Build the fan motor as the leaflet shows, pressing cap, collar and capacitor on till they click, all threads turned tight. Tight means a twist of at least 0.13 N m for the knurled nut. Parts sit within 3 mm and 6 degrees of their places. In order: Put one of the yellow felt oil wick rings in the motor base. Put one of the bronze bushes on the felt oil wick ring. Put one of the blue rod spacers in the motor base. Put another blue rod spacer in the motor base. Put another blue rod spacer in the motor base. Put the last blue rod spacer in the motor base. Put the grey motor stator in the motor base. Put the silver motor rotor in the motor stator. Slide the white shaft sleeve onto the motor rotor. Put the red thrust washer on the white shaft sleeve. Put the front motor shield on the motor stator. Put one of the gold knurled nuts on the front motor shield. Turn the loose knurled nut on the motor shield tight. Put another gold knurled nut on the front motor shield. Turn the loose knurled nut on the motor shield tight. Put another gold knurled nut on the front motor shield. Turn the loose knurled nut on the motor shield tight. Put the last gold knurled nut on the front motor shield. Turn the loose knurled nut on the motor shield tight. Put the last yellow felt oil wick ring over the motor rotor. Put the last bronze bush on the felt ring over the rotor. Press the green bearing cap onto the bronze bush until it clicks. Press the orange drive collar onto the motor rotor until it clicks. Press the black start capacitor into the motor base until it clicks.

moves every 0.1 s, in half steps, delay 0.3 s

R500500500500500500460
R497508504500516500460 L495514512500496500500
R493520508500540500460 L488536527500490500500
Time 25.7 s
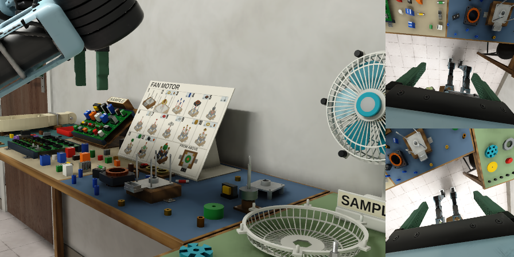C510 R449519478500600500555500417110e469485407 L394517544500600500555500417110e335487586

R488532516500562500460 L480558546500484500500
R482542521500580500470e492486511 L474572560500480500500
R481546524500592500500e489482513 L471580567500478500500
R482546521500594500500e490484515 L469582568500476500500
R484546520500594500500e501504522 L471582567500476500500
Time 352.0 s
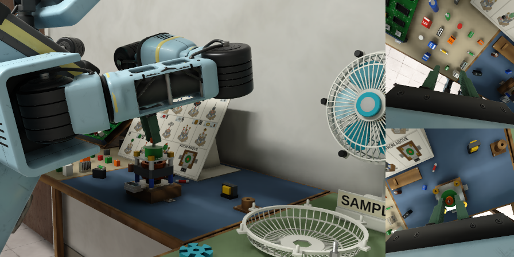C510 R476558533521597515557500418025e517509469 L404554600500600500588500453047e330515610

R507462492498502501500 L558552440e570502516
R519480473497504504500 L563556436500498500500e579500515
R536496453497506506500 L564556435499496498500e585504513
R549506432495508507500 L563554433
R557508421493508508500e526516403 L559552438500498500500
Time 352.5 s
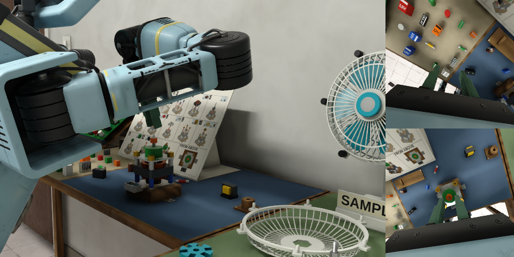C510 R476547531521597514556500417025e517504468 L415564588499600500589501455047e341516613

R559508417494508510500e521516393 L546540451502498499500
R559510417494510510500 L530528467
R557510418494510510500 L515514485499498498500
R557510418494508510500
R559510417494508510500 L500500500
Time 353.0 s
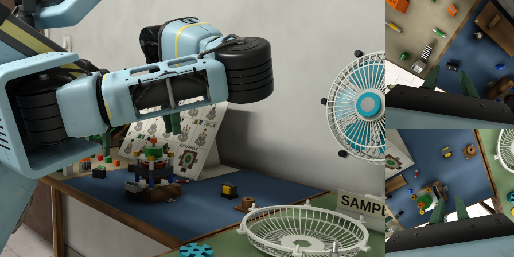C510 R491549512514599508550500413025e523507445 L430577573500600501590501457047e365519614

R559510417493510508500e484518401
R557510418493510508500
R554508424496510509500
R542508440498508508500
R530504458497504504500
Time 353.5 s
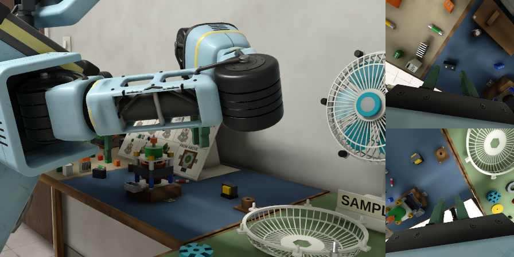C510 R507551489505600503542500409025e522514417 L431578571500600500591500458047e367520614

R516502480497502502500
hold
hold
hold
L498526497
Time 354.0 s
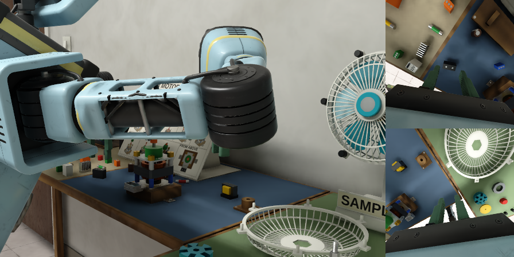C510 R515553477499600500538500407025e517518402 L431578572500600500591500458047e367519614

L496550493
L497552495
L499540498
L500524500
hold
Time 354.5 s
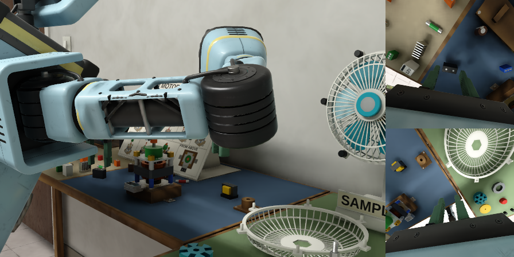C510 R515553477500600500538500407025e517518403 L431585571500600500591500458047e368522614

hold
L499498498500500500460
L499500498500500500460
L500500500500500500460
hold
hold
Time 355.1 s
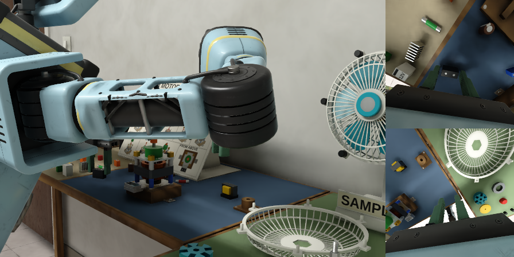C510 R515553477500600500538500407025e517518403 L431589570500600500591500458047e368525614

L500500500500500500461
hold
hold
hold
hold
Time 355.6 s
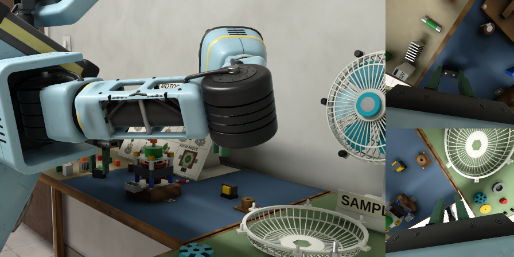C510 R515553477500600500538500407025e517518403 L431589570500600500591500458037e368525614

L500470500
L502440499
L508420489500502500500e511454496
L517418472500506500500
L535430448500512500500
L549448427501518502500
Re498500501 L555456417500520500500e598466466
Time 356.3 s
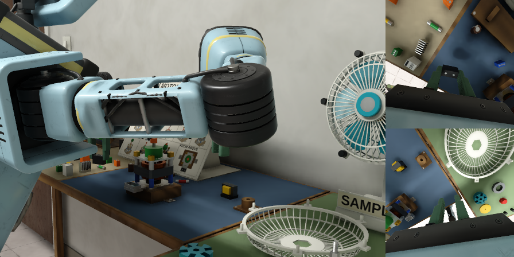C510 R515552477500600500538500407025e517518403 L432576569501600500590500457037e369520614

L555456414500520500500e594466459
L554456415497520499500e590472452
L554458415497520499500e586472445
L554466415500520500500
L553484418500520500500
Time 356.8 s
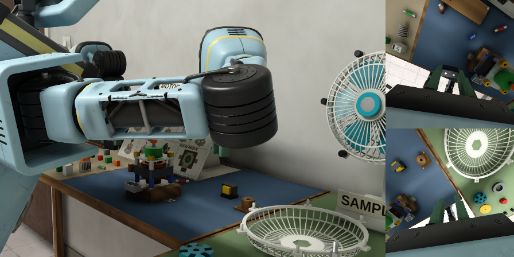C510 R515553477500600500538500407025e517518403 L445562549500600501582501442037e391510606

L547518428499518498500
L539554442499514498500
L529572457499510498500
L521576468500508500500
L511564483e519528485
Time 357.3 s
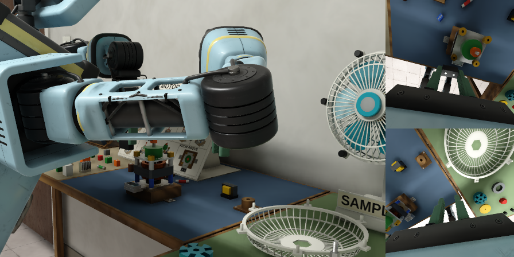C510 R515553477500600500538500407025e517518403 L459559528500600500570500429037e413506591

L504548495
L500524500499500498500
L500508500
hold
L500500500
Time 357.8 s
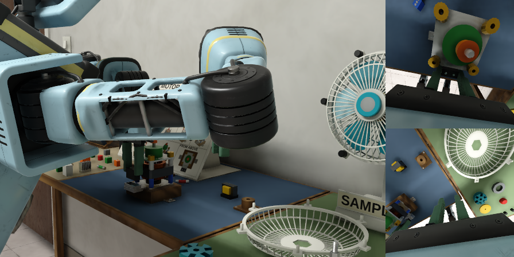C510 R515553477500600500538500407025e517518403 L462576522500600500567501425037e420515585

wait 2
L498506501
L497514499
L499516498
L500514500
L500510500
